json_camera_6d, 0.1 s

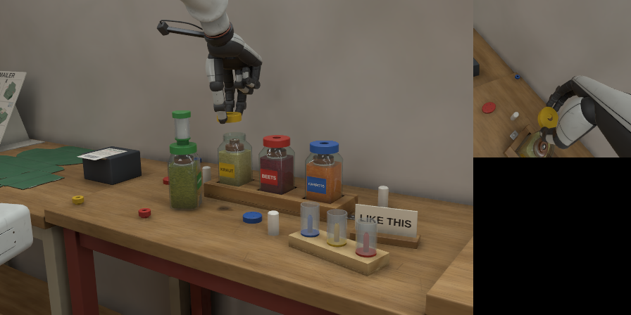R -18 -110 1299, 6 96 26, 36 -26 90, 51, tips 21 28 177, 34 99 178, 9 100 178, -15 61 79, -31 60 72. Base. Camera 393, -3 -97 -24
{"arm": {"position": [-0.018, -0.110, 1.299], "rotation": [-0.931, -0.043, 0.362, 0.360, -0.262, 0.895], "gripper": 0.051, "thumb": [0.021, 0.028, 0.177], "index": [0.034, 0.099, 0.178], "middle": [0.009, 0.100, 0.178], "ring": [-0.015, 0.061, 0.079], "little": [-0.031, 0.060, 0.072]}, "base": [0.000, 0.000, 0.000]}

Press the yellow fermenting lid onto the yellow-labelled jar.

{"arm": {"position": [-0.015, -0.112, 1.278], "rotation": [-0.979, -0.013, 0.204, 0.201, -0.260, 0.944], "gripper": 0.036, "thumb": [0.022, 0.046, 0.173], "index": [0.033, 0.091, 0.176], "middle": [0.009, 0.092, 0.175], "ring": [-0.015, 0.061, 0.079], "little": [-0.030, 0.059, 0.073]}, "base": [0.000, 0.000, 0.000]}
